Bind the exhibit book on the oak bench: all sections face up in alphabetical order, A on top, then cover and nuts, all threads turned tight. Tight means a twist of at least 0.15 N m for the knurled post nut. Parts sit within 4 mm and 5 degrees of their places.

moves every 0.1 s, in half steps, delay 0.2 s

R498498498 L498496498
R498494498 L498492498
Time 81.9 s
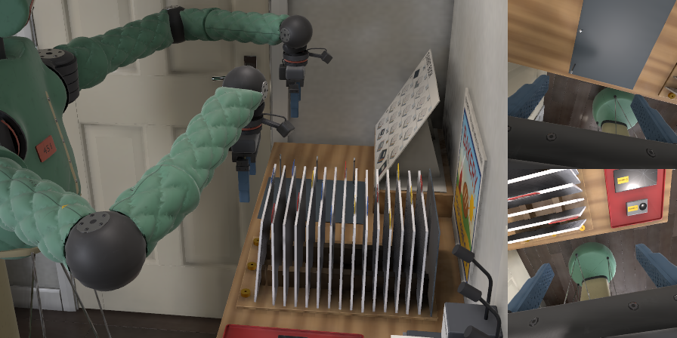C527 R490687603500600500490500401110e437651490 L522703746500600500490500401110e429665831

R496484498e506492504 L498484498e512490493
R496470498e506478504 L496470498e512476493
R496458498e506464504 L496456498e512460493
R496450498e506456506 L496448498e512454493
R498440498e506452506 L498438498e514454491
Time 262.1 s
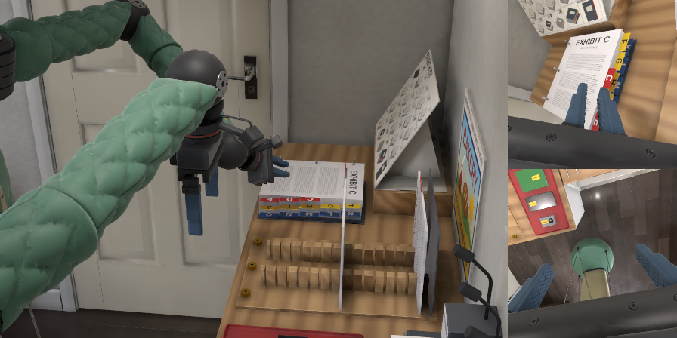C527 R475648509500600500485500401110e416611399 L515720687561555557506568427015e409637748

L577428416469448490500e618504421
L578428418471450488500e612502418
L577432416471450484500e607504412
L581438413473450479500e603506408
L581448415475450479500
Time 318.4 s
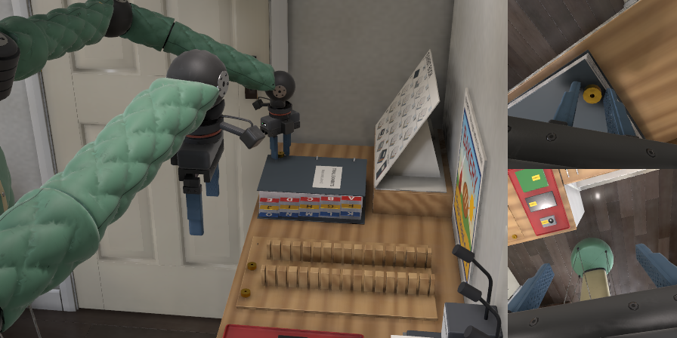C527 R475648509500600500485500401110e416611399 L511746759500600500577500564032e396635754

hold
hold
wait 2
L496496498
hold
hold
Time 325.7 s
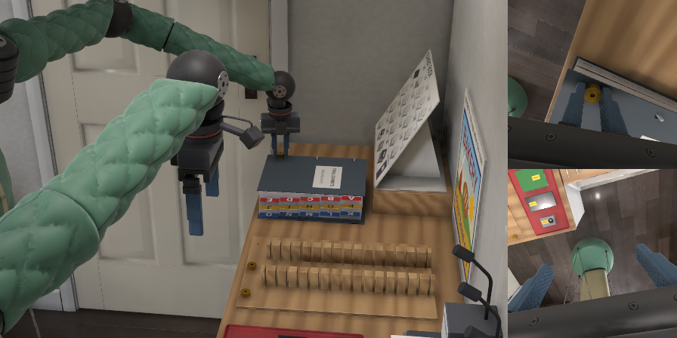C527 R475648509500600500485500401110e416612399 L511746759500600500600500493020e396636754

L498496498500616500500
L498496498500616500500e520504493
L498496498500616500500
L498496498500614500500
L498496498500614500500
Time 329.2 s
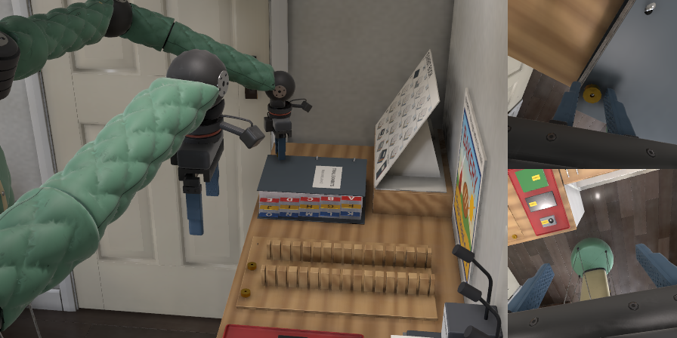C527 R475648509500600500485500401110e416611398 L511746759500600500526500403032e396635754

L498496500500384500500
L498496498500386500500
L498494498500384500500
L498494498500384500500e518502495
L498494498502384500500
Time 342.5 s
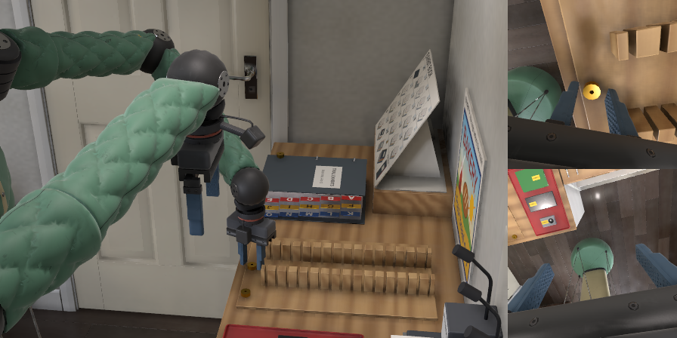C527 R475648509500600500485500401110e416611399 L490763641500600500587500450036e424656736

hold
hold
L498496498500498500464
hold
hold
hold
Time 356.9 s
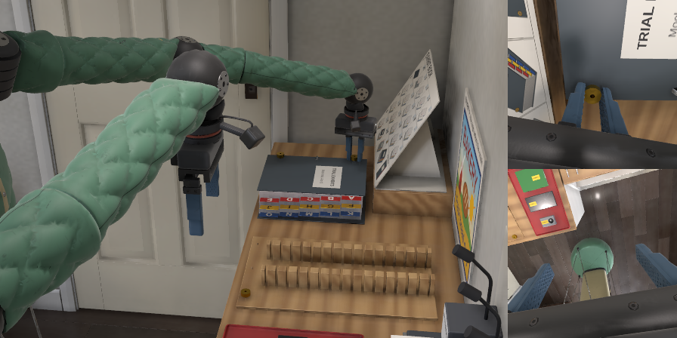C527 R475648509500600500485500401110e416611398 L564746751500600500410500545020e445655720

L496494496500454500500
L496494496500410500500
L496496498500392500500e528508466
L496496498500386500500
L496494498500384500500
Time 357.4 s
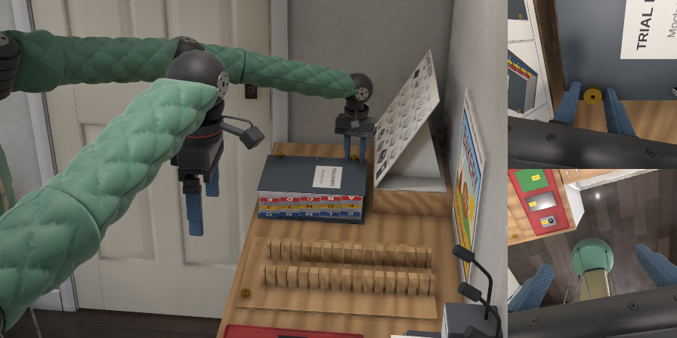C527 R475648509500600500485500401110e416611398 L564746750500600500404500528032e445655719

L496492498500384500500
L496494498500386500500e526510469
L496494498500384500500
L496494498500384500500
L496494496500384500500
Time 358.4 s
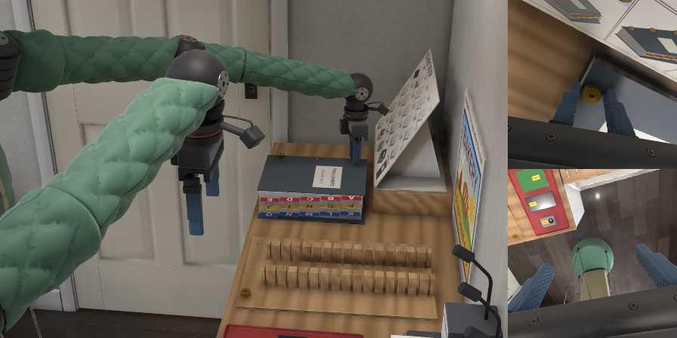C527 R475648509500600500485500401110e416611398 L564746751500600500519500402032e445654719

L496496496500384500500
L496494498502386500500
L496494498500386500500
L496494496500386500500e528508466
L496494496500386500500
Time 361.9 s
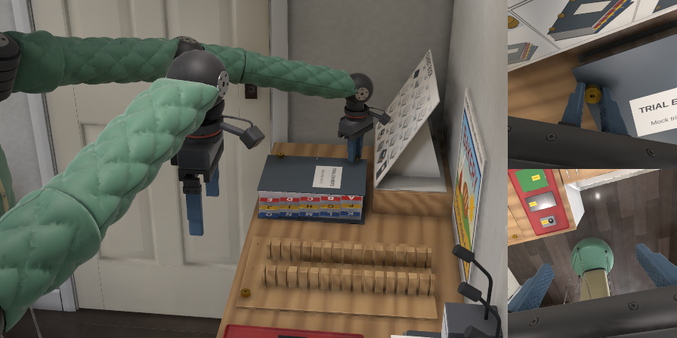C527 R475648509500600500485500401110e416611399 L564746751500600500427500432020e445655719

L496496496500614500500
L496496496500614500500
L496496496500614500500e528508468
L496496496500604500500
L496496496500584500512
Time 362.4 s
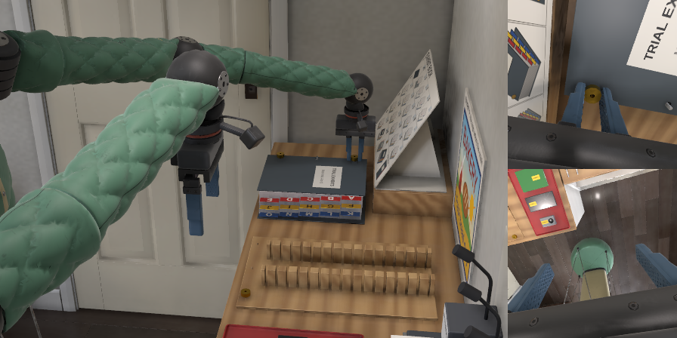C527 R475648509500600500485500401110e416611398 L564746751500600500403500526020e445655719

L496496496500520500500
L496496496500454500500
L496494498500410500500
L496494498500392500500e528508468
L496494498500386500500
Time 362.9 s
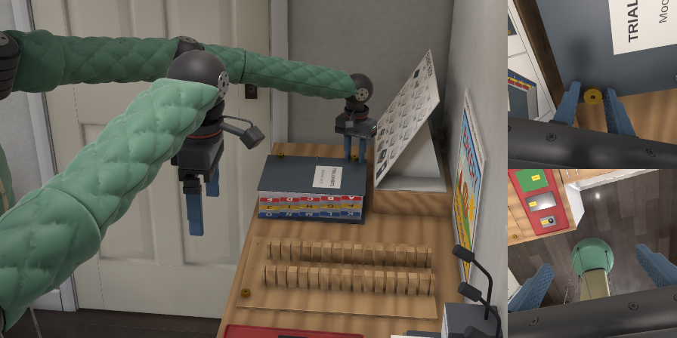C527 R475648509500600500485500401110e416611398 L564747750500600500411500546032e445655719

L496492498500384500500
L496492498500386500500
L496496498500384500500e528510466
L496496496500384500500
L496494498500384500500
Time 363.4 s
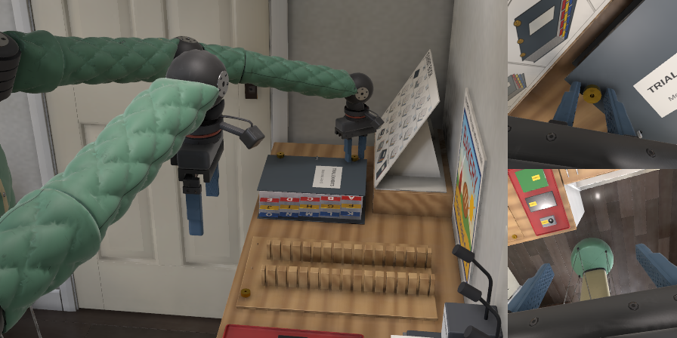C527 R475648509500600500485500401110e416611398 L564746751500600500414500450032e445655719

L496494498500386500500
L496494496500384500500e528508466
L496494496500386500500
L496492498502384500500
L496496498502386500500
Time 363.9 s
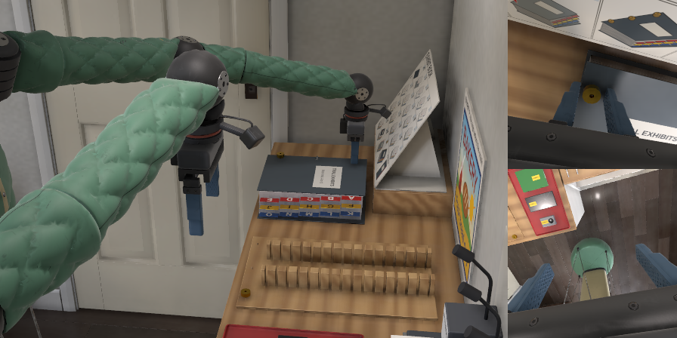C527 R475648509500600500485500401110e416611399 L564746750500600500498500400032e445655719

L496496498500384500500e526510469
L496496498500382498500
L496492498500386498500
L496494496500386500500
L496494496500386500500e530510466
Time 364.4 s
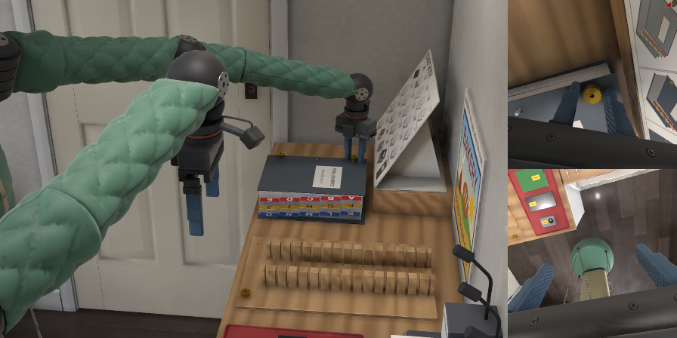C527 R475648509500600500485500401110e416611399 L565746751500600500584500446032e445654720

L496494496500384500500
L496492498500384500500
L496496496500386500500
L496496496500388500500e528510466
L496496498500398500500
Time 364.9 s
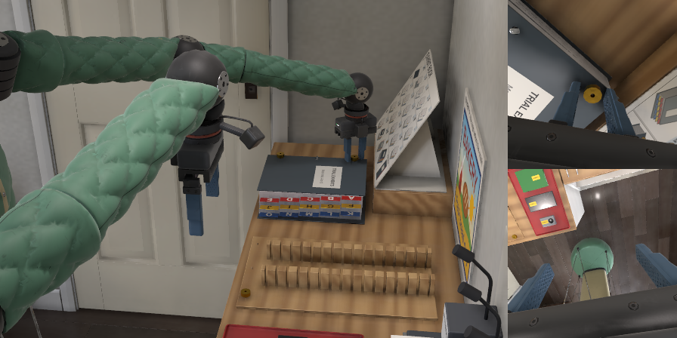C527 R475648509500600500485500401110e416611398 L564746751500600500590500544032e445655719

L498492498500412500500
L496494496502446500500
L496494498502478498500
hold
L496494498
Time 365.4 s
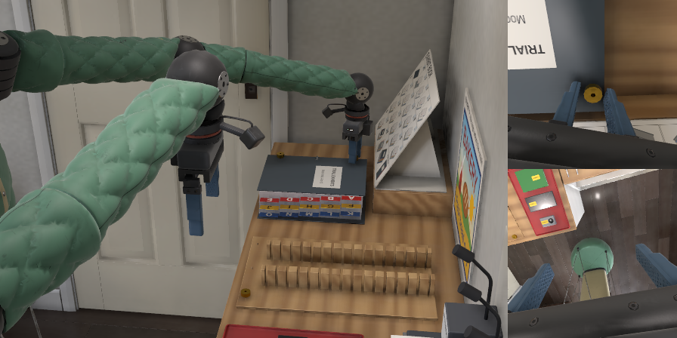C527 R475648509500600500485500401110e416611398 L564746750500600500540500592032e446655719

L496494496500506500468
L496494496500534500500
L496496496500568500500
L496496496500596500500e528510468
L496496496500608500500
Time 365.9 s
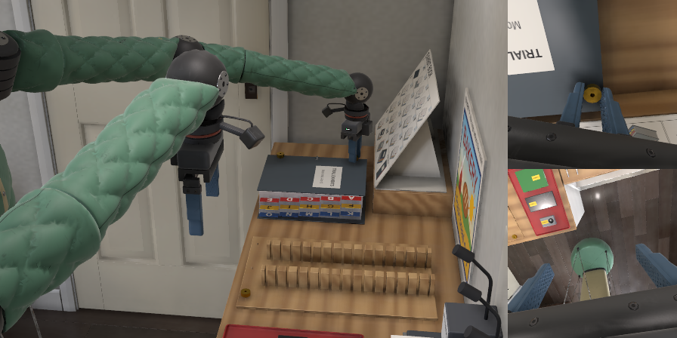C527 R475648509500600500485500401110e416611398 L564746751500600500553500585022e445655720

L496496496500614500500
L496496496500616500500
L496496496500616500500e530510466
L496496496500616500500
L496496496500616500500
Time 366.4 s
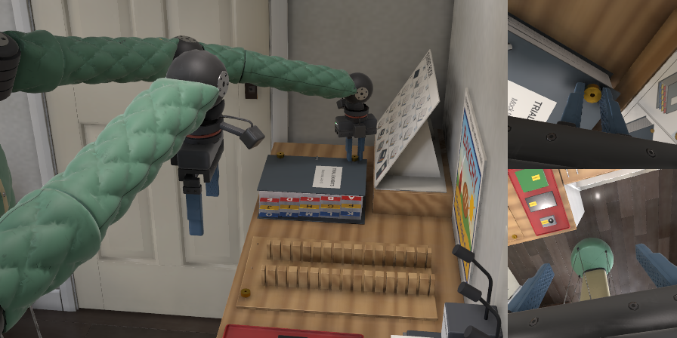C527 R475648509500600500485500401110e416611399 L564746751500600500600500505021e445655720

L496496496500614500500
L496496496500614500500e528510466
L496496496500616500500
L496496496500614500500
L496496496500618500500
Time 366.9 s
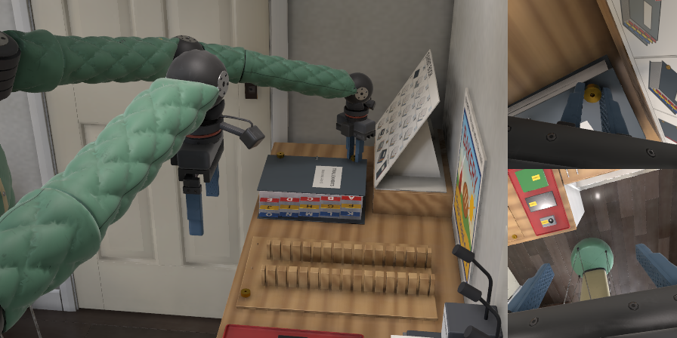C527 R475648509500600500485500401110e416611399 L564746751500600500557500418021e445655720

L496496496500618500500e528510468
L496496496500614500500
L498496496500614500500
L498496496500616500500
L498496496500618498500e526512469
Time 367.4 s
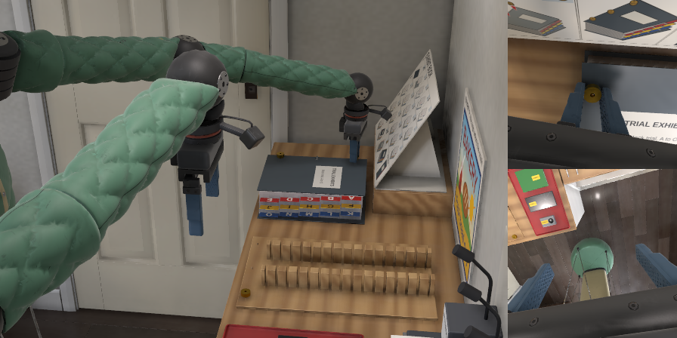C527 R475648509500600500485500401110e416611398 L564746751500600500461500408021e445655719

L496496496500616498500
L496496496500616500500
L496496496500614500500
L496496494500616500500e528508470
L496496496500614500500
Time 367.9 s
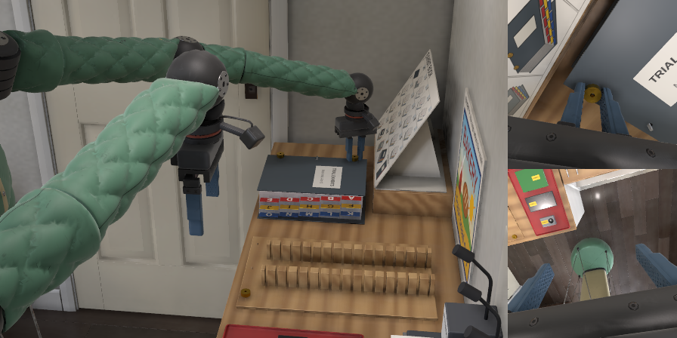C527 R475648509500600500485500401110e416611398 L564746751500600500401500486021e445655719

L496496496500602500500
L496496496500582500511
L496496496498522500500
L496496496498454500500
L496494496500408500500e528508468
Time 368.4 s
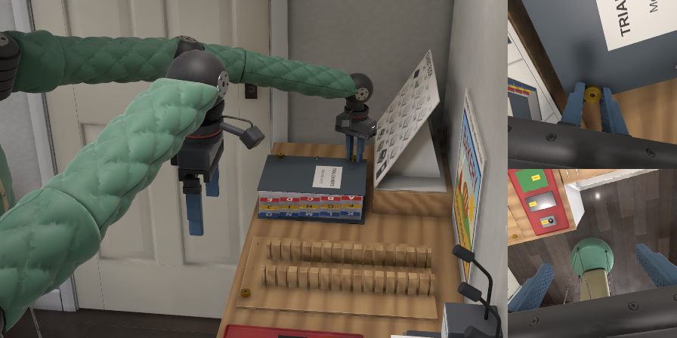C527 R475648509500600500485500401110e416611398 L564746751500600500424500565023e445655719

L496494498502392500500
L496492498502386500500
L496494498500386500500
L496494498500384500500e526508467
L496496498500384500500
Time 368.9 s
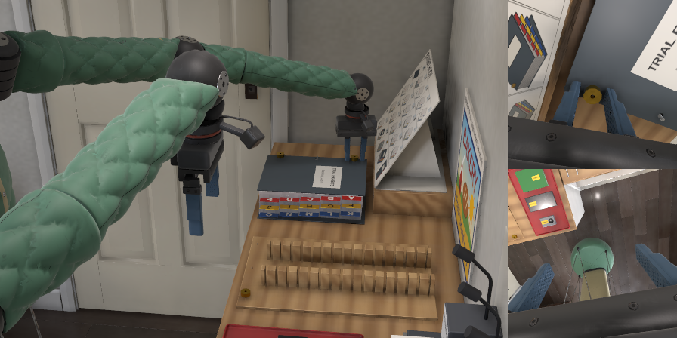C527 R475648509500600500485500401110e416611398 L564746750500600500401500488032e445655719

L496494498500384500500
L496494496500384500500
L496494496500386500500e526508469
L496494498500384500500
L496494498502384500500
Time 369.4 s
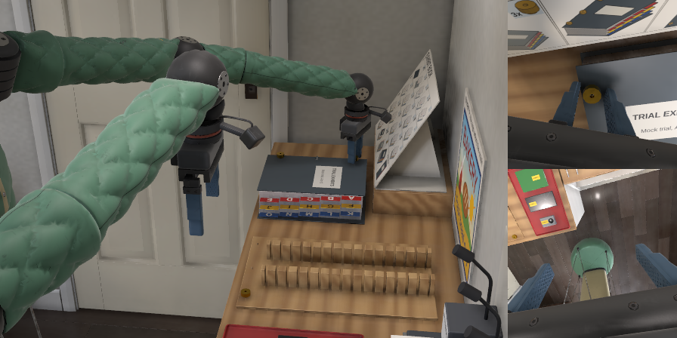C527 R475648509500600500485500401110e416611399 L565746750500600500459500409032e445655719

L496496496502386500500
L496494496500384500500e526510469
L496494498500384498500
L496494498500386500500
L496494498500384500500
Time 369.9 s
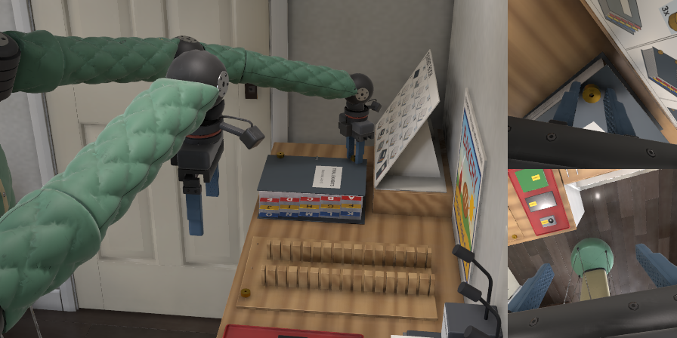C527 R475648509500600500485500401110e416611398 L564746750500600500556500417032e445655719

L496494496500384500500e528508466
L494494498500386500500
L496494496500386500500
L496496496500384500500
L496494498502386500500e526510469
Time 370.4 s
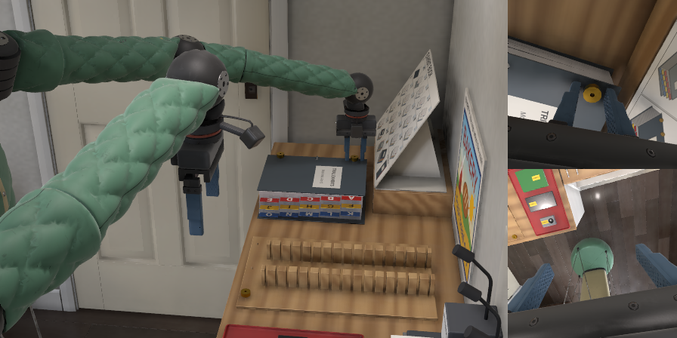C527 R475648509500600500485500401110e416611398 L564746751500600500600500504032e446654719

L496494498502388500500
L496494498500396498500
L496496496500412498500
L496494498500446500500
L498494496500478500500
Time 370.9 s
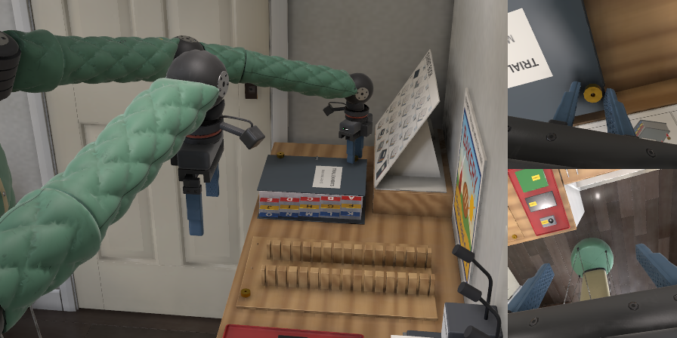C527 R475648509500600500485500401110e416611398 L564746751500600500554500584032e445655719

hold
hold
L496494496500534500468e528506468
L496494496500570500500
L496494498500596500500
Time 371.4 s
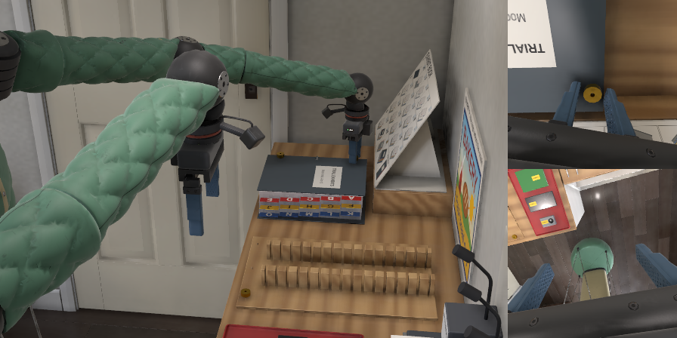C527 R475648509500600500485500401110e416611398 L565746751500600500541500591032e445655719

L496494496500608500500
L496494496500614500500e526510467
L496494496500614500500
L496494498500614500500
L496494498500616500500
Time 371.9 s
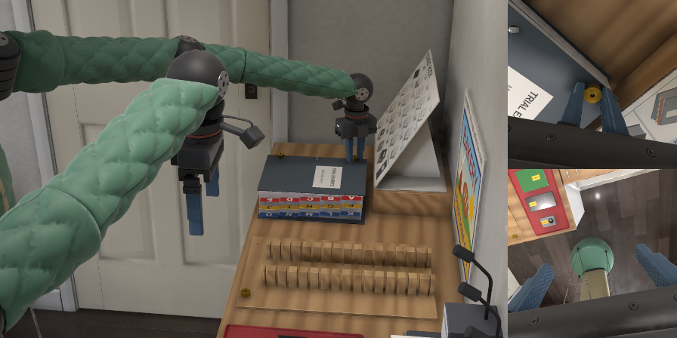C527 R475648509500600500485500401110e416611398 L564746751500600500597500525022e445655719

L496494498500616500500e528508466
L496494496500616500500
L496494496500616500500
L496494496500616500500
L496494496500616500500e528510468
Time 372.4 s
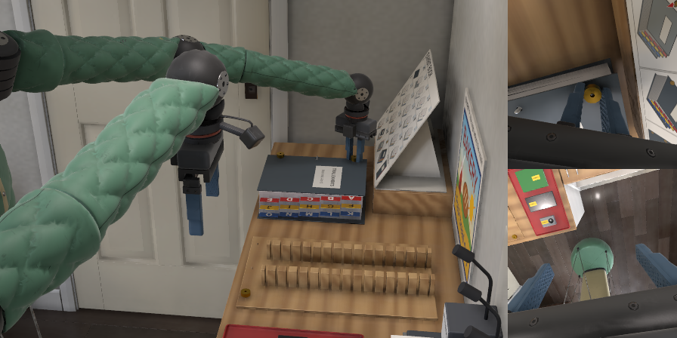C527 R475648509500600500485500401110e416611398 L564746751500600500572500431022e445654719

L496494496500616500500
L496494496500614500500
L498494496500616500500
L496494496500614500500e530510468
L496494496500614500500
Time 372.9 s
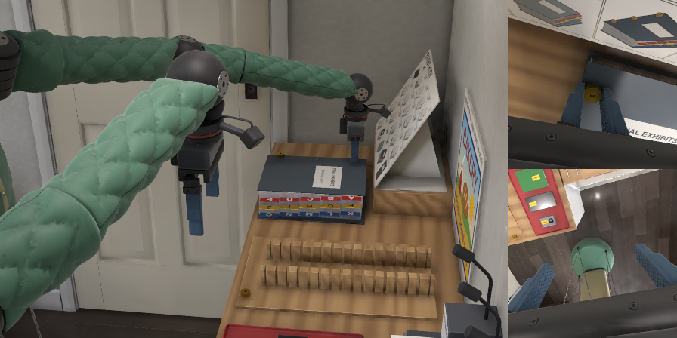C527 R475648509500600500485500401110e416611398 L564747751500600500479500402022e445655720

L496494496500616500500
L496494496500616500500
L496494496500618500500
L496494496500614500500e532508466
L496494496500614500500
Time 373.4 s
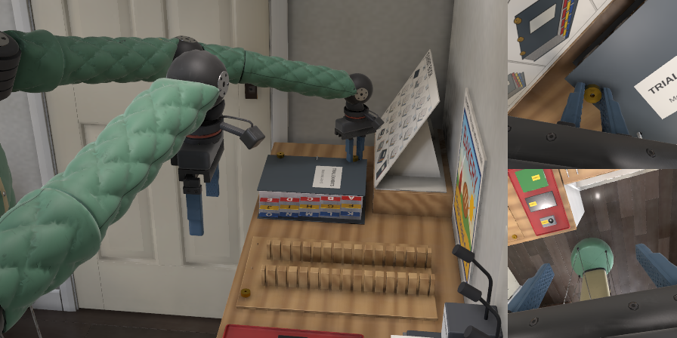C527 R475648509500600500485500401110e416611398 L564747751500600500406500467022e445655720

L496494496500614500500
L496494496500602500500
L496494496500580500510
L496494496500520500500
L496494496500456500500e532508468
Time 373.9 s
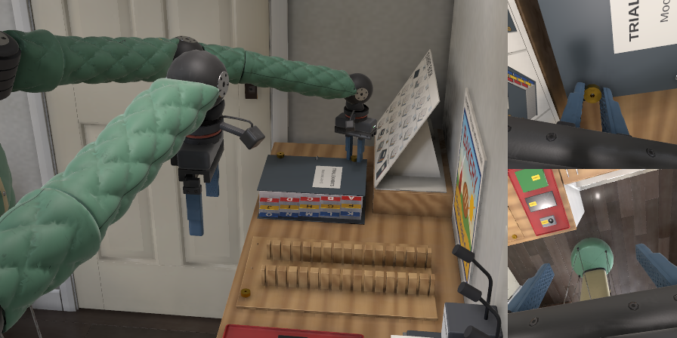C527 R475648509500600500485500401110e416611398 L564747751500600500419500558022e445655720

L496494498500410500500
L496492498500392500500
L496494498500384500500
L496496498500384500500e530510466
L496496496500384500500
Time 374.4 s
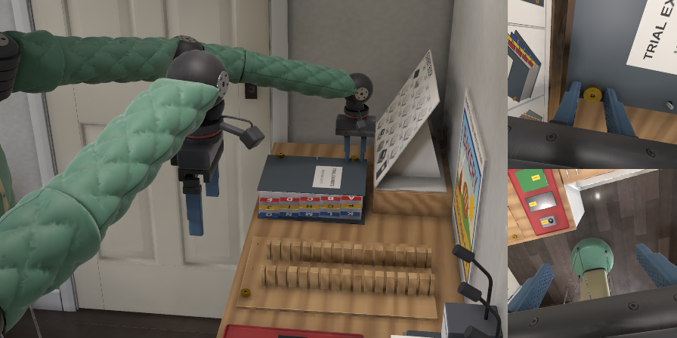C527 R475648509500600500485500401110e416611398 L564746751500600500400500508032e445655720

L496492496500386500500
L496494498500384500500
L496494498500386500500e530510466
L496496496500384500500
L496494498500382500500
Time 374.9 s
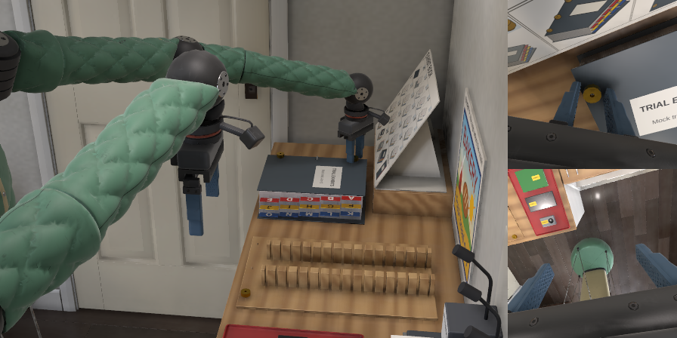C527 R475648509500600500485500401110e416611398 L564746751500600500440500420032e445655720

L496494498500386500500
L496494498500384500500e528508468
L496494496500386500500
L496492498500386500500
L496494498500384500500
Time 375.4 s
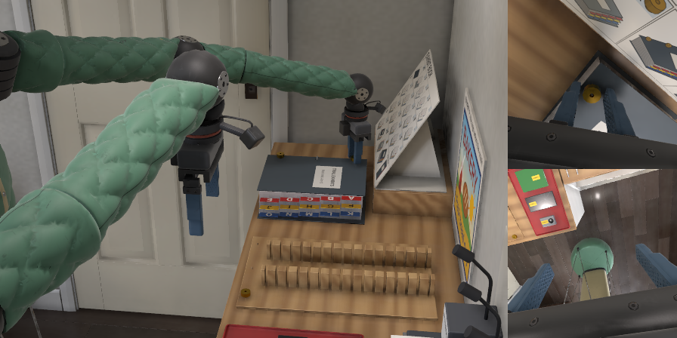C527 R475648509500600500485500401110e416611398 L564747751500600500538500407032e445655719

L496496498500384500500e528510466
L496496496500384500500
L496492498502386500500
L494494496500384500500
L496494498500384500500
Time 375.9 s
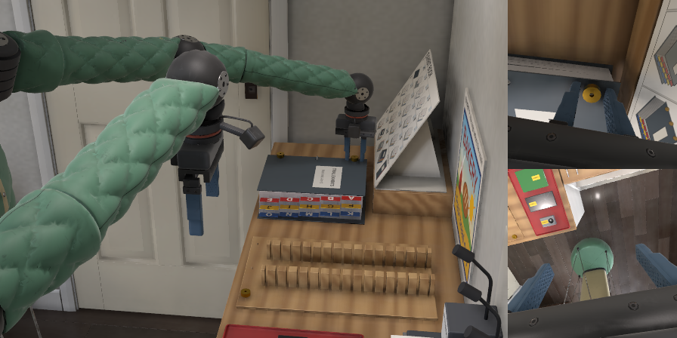C527 R475648509500600500485500401110e416611399 L565746751500600500599500484032e446654719

L496494498500384498500e528508470
L496496496502388500500
L496494498502396500500
L496496494500414500500
L496494498500448498500
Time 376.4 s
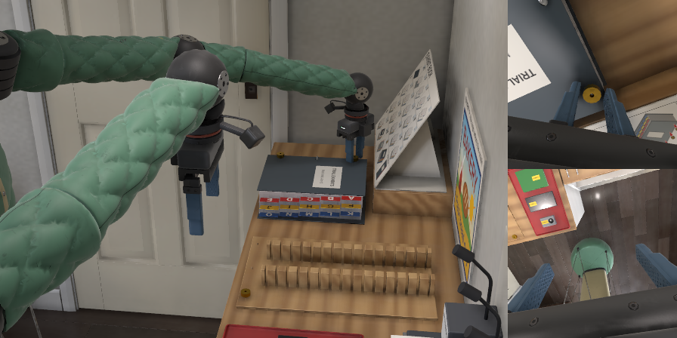C527 R475648509500600500485500401110e416611398 L564746751500600500566500575032e445654719

L496494498500478500500
hold
hold
L496494498500534498468
L496494498500570498500e525508473
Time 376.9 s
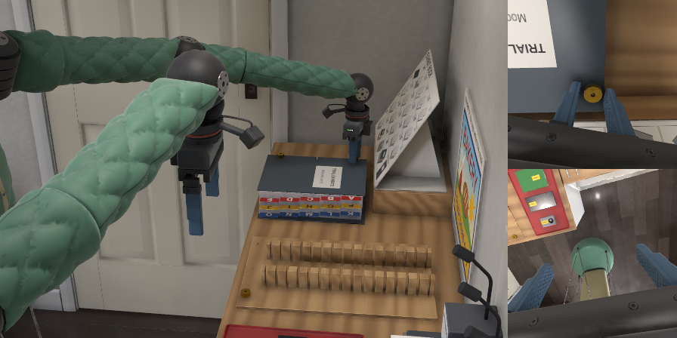C527 R475648509500600500485500401110e416611398 L564746751499600500539500592032e446655719

L496494498500598500500
L496494496500610500500
L496494496500614500500
L496494496500614500500e528508466
L496494496500616500500
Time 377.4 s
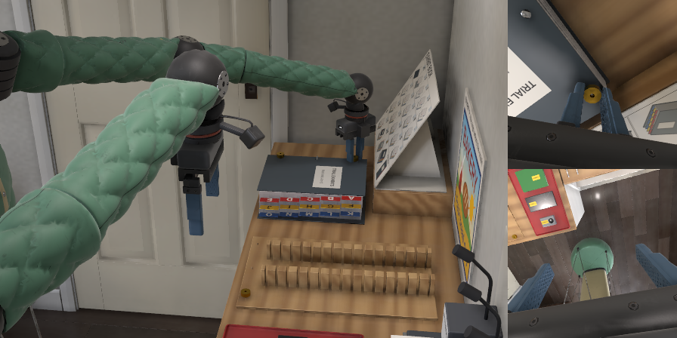C527 R475648509500600500485500401110e416611398 L564746751500600500590500544022e445655719

L496494496500614500500
L496494496500616500500
L496494496500614500500
L496494496500608500500e528508468
L496494498500578498500
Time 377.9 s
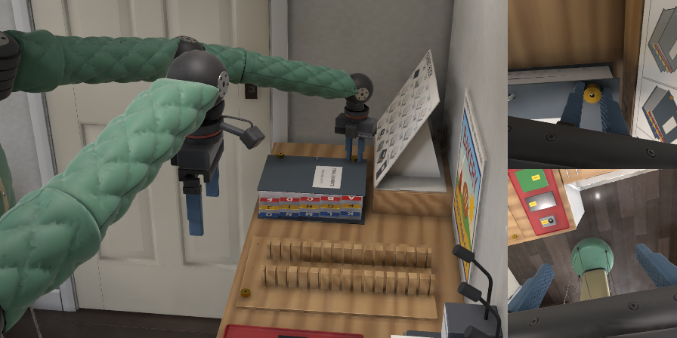C527 R475648509500600500485500401110e416611398 L564746751500600500585500447022e445655719

L498494498500556500500
L496494496500490500500
hold
hold
hold
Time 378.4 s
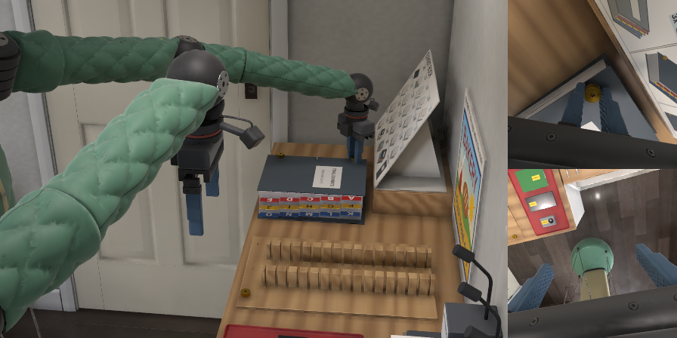C527 R475648509500600500485500401110e416611399 L564746751500600500559500419020e445655719

hold
L496494496500498500516
hold
L494484494
L491474488500496500500
L480464465
